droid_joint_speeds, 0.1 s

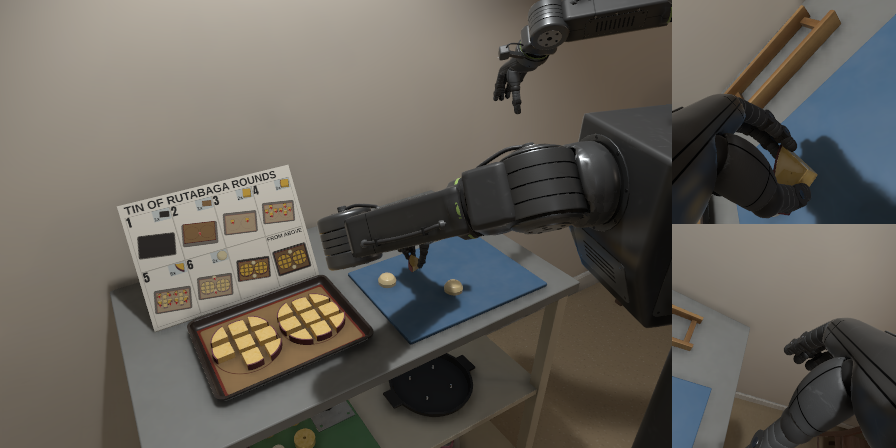R joints 123 12 -110 88 86 -69 77, 568 22 429, 0 0 -100, 100 0 0, 81, tips 13 -10 103, 18 89 104, 3 90 105, -11 90 102, -24 88 86. L joints 47 51 -78 104 20 -66 83, 515 236 77, 1 0 -100, -96 -27 -1, 30, tips 13 -19 104, 20 -60 105, 5 -63 106, -9 -35 47, -18 -34 43. Torso joints 865. Base. Camera -444 524 781, 85 -9 -51, -14 -99 -6

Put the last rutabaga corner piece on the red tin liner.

[0.00, 0.00, 0.00, 0.00, 0.00, 0.00, 0.00, 0.00, 0.000, 0.000, 0.000, 0.000, 0.000, 0.000, 0.000, 0.000, 0.000, 0.000, 0.000, 0.000, 0.000, 0.000, 0.000, -0.24, 0.61, 0.11, 0.21, -0.04, 0.27, 0.18, 0.81, 0.000, 0.000, 0.000, 0.000, 0.000, 0.000, 0.000, 0.000, 0.000, 0.000, 0.000, 0.000, 0.000, 0.000, 0.000, 0.000, 0.000, 0.000, 0.00]
